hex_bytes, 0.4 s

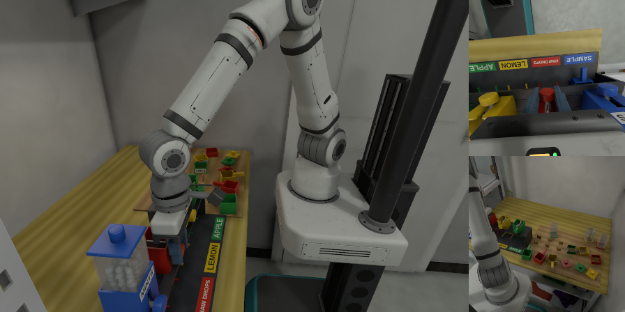R -104 399 368, 4 100 -1, -7 -1 -100, 29. Base. Camera 549, 1 43 90, 100 -2 0

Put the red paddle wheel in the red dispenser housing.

7F58078018078097FD9A0800800800
